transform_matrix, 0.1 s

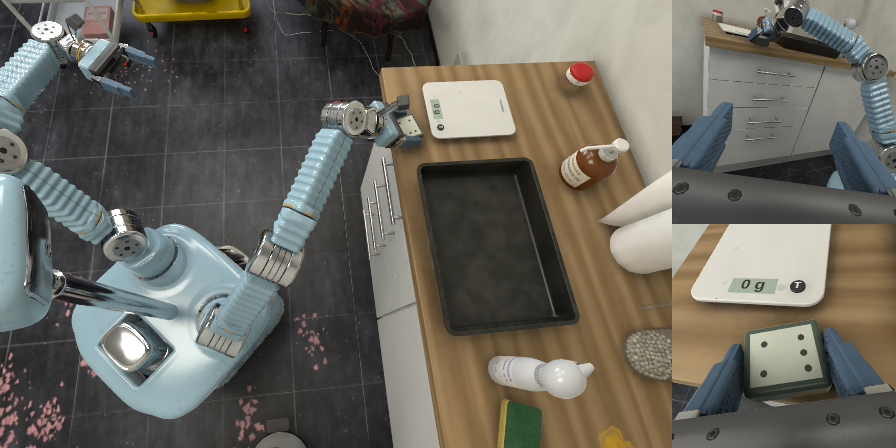R 715 -257 933, 72 -38 -58, -47 -88 0, 74. L 384 317 949, 34 -94 -7, -94 -34 7, 94. Camera 186 -409 1672, 28 16 -95, 64 -77 6
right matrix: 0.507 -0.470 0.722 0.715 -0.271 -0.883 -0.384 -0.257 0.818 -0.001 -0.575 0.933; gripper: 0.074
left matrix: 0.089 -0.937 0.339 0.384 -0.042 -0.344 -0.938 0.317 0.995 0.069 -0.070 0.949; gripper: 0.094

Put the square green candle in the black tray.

right matrix: 0.493 -0.470 0.732 0.713 -0.265 -0.883 -0.388 -0.258 0.829 -0.002 -0.560 0.944; gripper: 0.058
left matrix: 0.088 -0.937 0.339 0.384 -0.043 -0.344 -0.938 0.317 0.995 0.068 -0.070 0.949
